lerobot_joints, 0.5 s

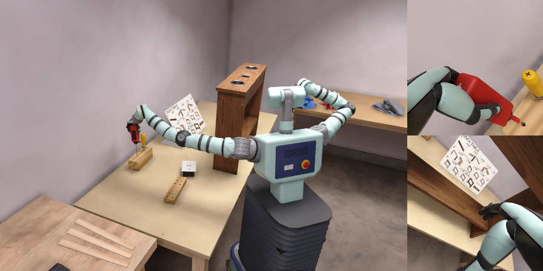R joints 90 93 -35 124 132 -95 57, 441 -224 1092, 1 -3 -100, 85 53 -1, 81, tips 13 -21 98, 18 99 98, 3 100 99. L joints 69 71 4 33 64 -86 28, 590 709 972, 7 -1 -100, -78 -63 -5, 32, tips 30 -16 104, 15 -63 105, 3 -58 104. Torso joints 155. Base. Camera -983 826 1787, 83 -30 -47, -32 -95 4
{"right_j1.pos": 90.0, "right_j2.pos": 93.4, "right_j3.pos": -35.4, "right_j4.pos": 124.4, "right_j5.pos": 132.2, "right_j6.pos": -95.2, "right_j7.pos": 57.2, "right_grip.pos": 100, "right_thumb_x.pos": 12.8, "right_thumb_y.pos": -20.6, "right_thumb_z.pos": 97.6, "right_index_x.pos": 18.1, "right_index_y.pos": 99.3, "right_index_z.pos": 98.0, "right_middle_x.pos": 3.1, "right_middle_y.pos": 99.7, "right_middle_z.pos": 99.1, "left_j1.pos": 69.4, "left_j2.pos": 71.1, "left_j3.pos": 3.6, "left_j4.pos": 33.5, "left_j5.pos": 63.8, "left_j6.pos": -85.5, "left_j7.pos": 27.9, "left_grip.pos": 39, "left_thumb_x.pos": 30.4, "left_thumb_y.pos": -16.5, "left_thumb_z.pos": 103.5, "left_index_x.pos": 14.5, "left_index_y.pos": -63.2, "left_index_z.pos": 104.8, "left_middle_x.pos": 3.0, "left_middle_y.pos": -57.9, "left_middle_z.pos": 104.0, "t1.pos": 154.7, "forward.pos": 0.0, "left.pos": 0.0, "turn_left.pos": 0.0}

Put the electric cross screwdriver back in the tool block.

{"right_j1.pos": 89.9, "right_j2.pos": 93.5, "right_j3.pos": -35.3, "right_j4.pos": 124.4, "right_j5.pos": 132.2, "right_j6.pos": -95.1, "right_j7.pos": 57.1, "right_grip.pos": 100, "right_thumb_x.pos": 12.4, "right_thumb_y.pos": -21.7, "right_thumb_z.pos": 97.2, "right_index_x.pos": 18.0, "right_index_y.pos": 99.3, "right_index_z.pos": 98.0, "right_middle_x.pos": 3.1, "right_middle_y.pos": 99.6, "right_middle_z.pos": 99.2, "left_j1.pos": 65.1, "left_j2.pos": 70.8, "left_j3.pos": 4.7, "left_j4.pos": 37.2, "left_j5.pos": 64.5, "left_j6.pos": -85.2, "left_j7.pos": 29.5, "left_grip.pos": 20, "left_thumb_x.pos": 25.4, "left_thumb_y.pos": -41.5, "left_thumb_z.pos": 96.5, "left_index_x.pos": 16.6, "left_index_y.pos": -49.2, "left_index_z.pos": 101.8, "left_middle_x.pos": 3.0, "left_middle_y.pos": -51.9, "left_middle_z.pos": 102.0, "t1.pos": 154.8, "forward.pos": 0.1, "left.pos": 0.1, "turn_left.pos": 0.0}
